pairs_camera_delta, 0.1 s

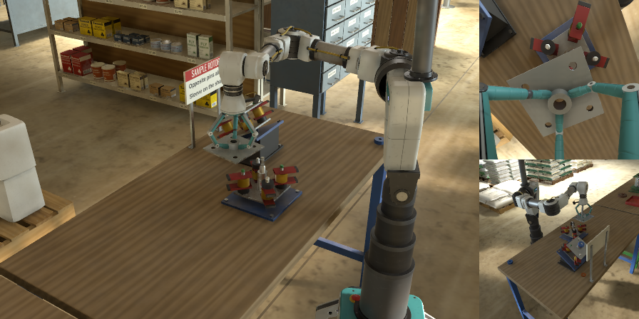R -18 -23 1738, 1 88 47, -8 47 -88, 32, tips 0 -21 167, 20 12 167, -20 12 167. Base. Camera 988, -1 -88 -48

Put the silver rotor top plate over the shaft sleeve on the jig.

position x=+0 y=-3 z=-2 rotation rx=+0.1 ry=+0.0 rz=+0.0 grip=-15 thumb thumb_x=+0 thumb_y=+16 thumb_z=-8 index index_x=-23 index_y=-14 index_z=-17 middle middle_x=+25 middle_y=-12 middle_z=-17
